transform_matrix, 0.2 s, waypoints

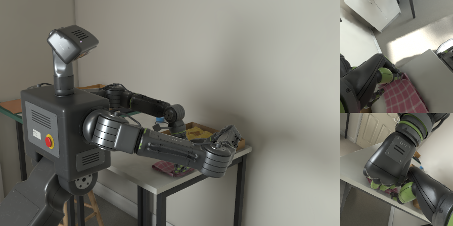R 483 -149 38, -8 31 -95, 0 95 31, 28, tips 15 25 125, 22 69 125, 4 66 125, -13 69 122, -28 71 110. L 409 -147 27, 0 31 -95, -1 95 31, 0, tips 13 -42 126, 22 -47 125, 4 -47 126, -12 -47 121, -27 -49 109. Base. Camera -680 -1190 753, 67 67 -31, 71 -70 2
right matrix: -0.997 0.003 -0.078 0.483 -0.021 0.951 0.308 -0.149 0.075 0.309 -0.948 0.038; gripper: 0.028; thumb: 0.015 0.025 0.125; index: 0.022 0.069 0.125; middle: 0.004 0.066 0.125; ring: -0.013 0.069 0.122; little: -0.028 0.071 0.110
left matrix: -1.000 -0.013 -0.001 0.409 -0.012 0.951 0.308 -0.147 -0.003 0.308 -0.951 0.027; gripper: 0.000; thumb: 0.013 -0.042 0.126; index: 0.022 -0.047 0.125; middle: 0.004 -0.047 0.126; ring: -0.012 -0.047 0.121; little: -0.027 -0.049 0.109
base: 0.000 0.000 0.000

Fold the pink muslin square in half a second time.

right matrix: -0.997 0.003 -0.078 0.485 -0.021 0.951 0.308 -0.150 0.075 0.309 -0.948 0.039; gripper: 0.031; thumb: 0.015 0.024 0.124; index: 0.022 0.070 0.125; middle: 0.004 0.069 0.125; ring: -0.013 0.070 0.122; little: -0.028 0.072 0.110
left thumb: 0.016 -0.058 0.121; index: 0.021 -0.041 0.122; middle: 0.004 -0.044 0.124; ring: -0.012 -0.047 0.122
